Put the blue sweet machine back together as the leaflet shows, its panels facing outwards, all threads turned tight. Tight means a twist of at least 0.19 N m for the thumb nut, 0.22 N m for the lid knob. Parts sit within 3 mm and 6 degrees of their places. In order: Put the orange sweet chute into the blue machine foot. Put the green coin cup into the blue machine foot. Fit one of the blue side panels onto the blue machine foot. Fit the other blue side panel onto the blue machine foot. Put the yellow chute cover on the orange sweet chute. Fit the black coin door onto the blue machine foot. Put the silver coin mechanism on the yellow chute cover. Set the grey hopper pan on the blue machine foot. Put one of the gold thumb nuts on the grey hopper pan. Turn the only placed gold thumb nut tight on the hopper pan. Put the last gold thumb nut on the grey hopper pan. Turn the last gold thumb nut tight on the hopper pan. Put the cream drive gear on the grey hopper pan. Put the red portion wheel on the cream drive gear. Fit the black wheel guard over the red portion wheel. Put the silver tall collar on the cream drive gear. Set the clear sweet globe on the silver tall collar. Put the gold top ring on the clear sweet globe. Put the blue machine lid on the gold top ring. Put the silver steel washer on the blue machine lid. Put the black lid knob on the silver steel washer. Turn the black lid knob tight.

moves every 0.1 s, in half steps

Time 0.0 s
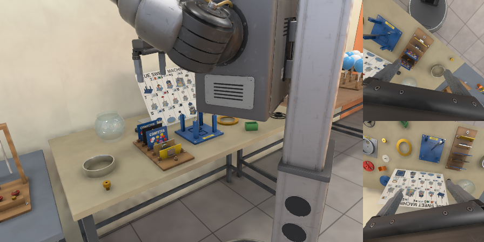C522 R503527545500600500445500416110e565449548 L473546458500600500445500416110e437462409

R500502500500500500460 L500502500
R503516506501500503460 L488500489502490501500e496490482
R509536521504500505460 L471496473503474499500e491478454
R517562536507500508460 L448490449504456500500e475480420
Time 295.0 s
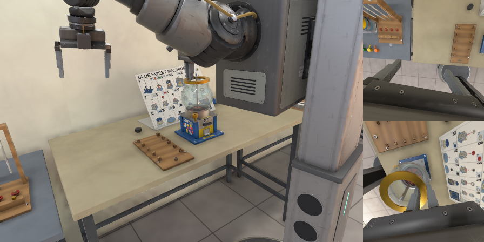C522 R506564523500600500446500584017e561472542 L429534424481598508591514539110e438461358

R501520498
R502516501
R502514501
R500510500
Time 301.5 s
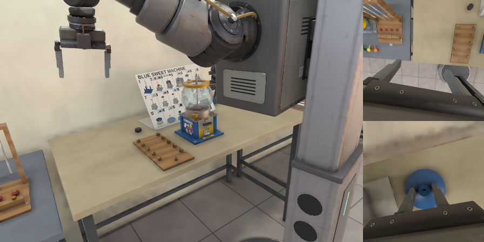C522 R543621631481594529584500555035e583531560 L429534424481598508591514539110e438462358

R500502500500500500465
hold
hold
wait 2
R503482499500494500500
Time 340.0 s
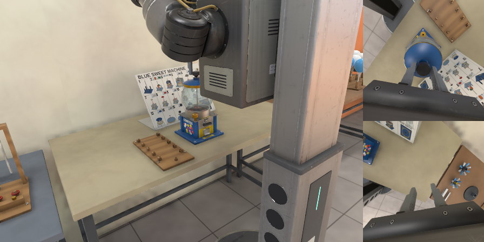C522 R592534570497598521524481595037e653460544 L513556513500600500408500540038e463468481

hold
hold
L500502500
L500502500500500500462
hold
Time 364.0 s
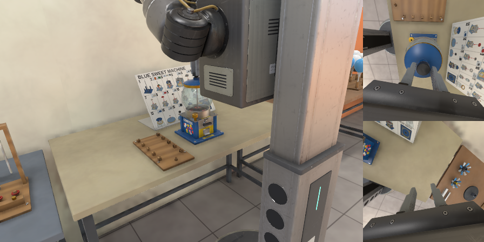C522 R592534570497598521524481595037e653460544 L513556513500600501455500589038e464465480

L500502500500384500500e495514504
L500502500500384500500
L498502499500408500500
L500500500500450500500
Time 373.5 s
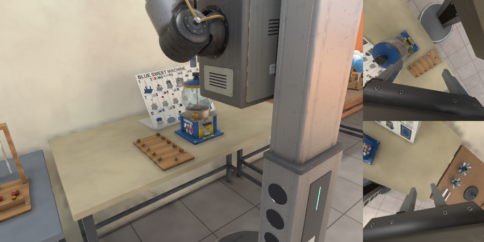C522 R592534570497598521524481595037e653460544 L512539475500600500472500404100e469431445

hold
hold
hold
hold
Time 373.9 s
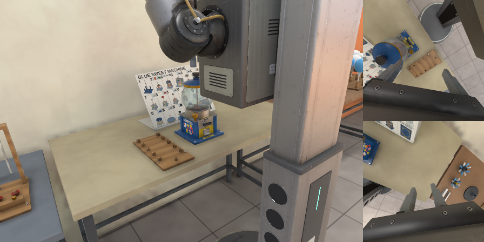C522 R592534570497598520524481595037e653460544 L512539475500600500472500404100e469431445

done
